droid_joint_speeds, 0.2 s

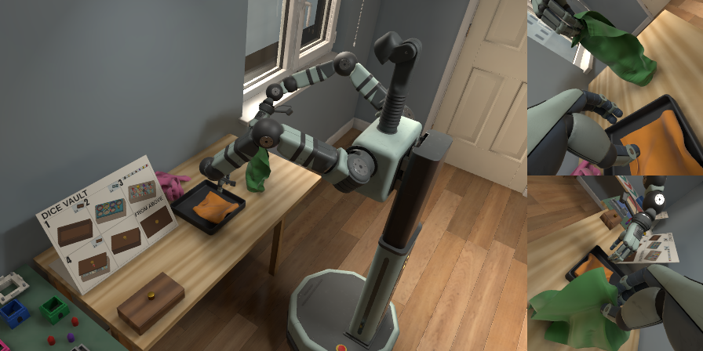R joints 128 -2 26 78 -22 -36 -55, 526 62 236, -1 4 -100, 8 100 4, 0, tips 13 35 103, 18 48 105, 3 47 104, -10 44 102. L joints 125 28 -15 84 -48 -34 -72, 518 292 144, 3 -8 -100, -34 94 -8, 41, tips 13 -13 104, 20 -66 105, 5 -66 105, -8 -34 55. Torso joints 735. Base. Camera -263 1276 1194, 41 -67 -62, -82 -57 8

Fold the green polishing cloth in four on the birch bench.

[-0.05, 0.10, -0.10, 0.10, -0.08, 0.04, -0.15, 1.00, 0.000, 0.000, 0.000, 0.000, 0.000, 0.000, 0.000, 0.000, 0.000, 0.000, 0.000, 0.000, 0.00, 0.00, 0.00, 0.00, 0.00, 0.00, 0.00, 0.49, 0.000, 0.000, 0.000, 0.000, 0.000, 0.000, 0.000, 0.000, 0.000, 0.000, 0.000, 0.000, 0.000, 0.000, 0.000, 0.00]
